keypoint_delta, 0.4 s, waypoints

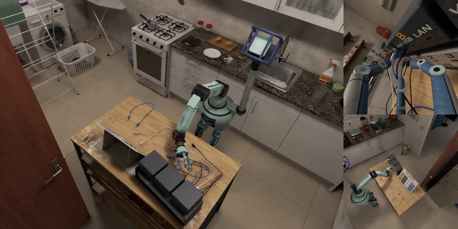R 175 1419 873, 16 14 -98, -9 99 13, 46, tips 0 -31 147, 26 16 146, -27 16 146. Base. Camera 1574, 4 72 69, 100 -6 0

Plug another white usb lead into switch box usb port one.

R505451512520571506464548526t500500500i500500500m500500500 B500500500
